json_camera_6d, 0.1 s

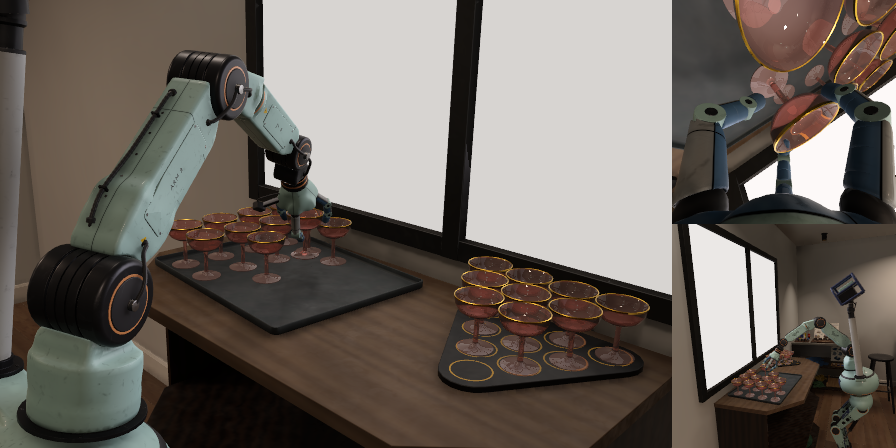R -78 4 1586, 8 63 78, 14 -78 61, 79, tips 0 -32 147, 47 27 148, -48 27 148. Base. Camera 581, 2 -96 -28
{"arm": {"position": [-0.078, 0.004, 1.586], "rotation": [-0.987, -0.060, 0.147, 0.138, -0.778, 0.613], "gripper": 0.079, "thumb": [0.000, -0.032, 0.147], "index": [0.047, 0.027, 0.148], "middle": [-0.048, 0.027, 0.148]}, "base": [0.000, 0.000, 0.000]}

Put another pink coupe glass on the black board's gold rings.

{"arm": {"position": [-0.058, 0.005, 1.540], "rotation": [-0.987, -0.065, 0.150, 0.144, -0.776, 0.614], "gripper": 0.064, "thumb": [0.000, -0.032, 0.147], "index": [0.040, 0.026, 0.148], "middle": [-0.040, 0.026, 0.147]}, "base": [0.000, 0.000, 0.000]}
